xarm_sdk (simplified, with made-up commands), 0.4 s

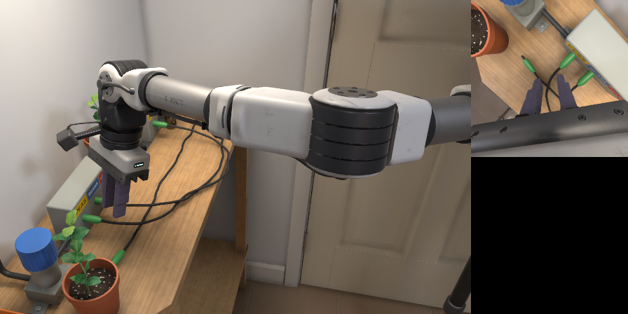R 876 123 81, 15 24 -96, 82 -58 -1, 25. Camera 563 657 626, 14 -78 -60, -98 -18 0
arm.set_servo_cartesian([875.5, 122.7, 80.6, -179.3, -16.3, 54.6])
arm.set_gripper_position(190)

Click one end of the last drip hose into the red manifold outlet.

arm.set_servo_cartesian([858.3, 153.0, 59.1, -179.5, -20.3, 77.7])
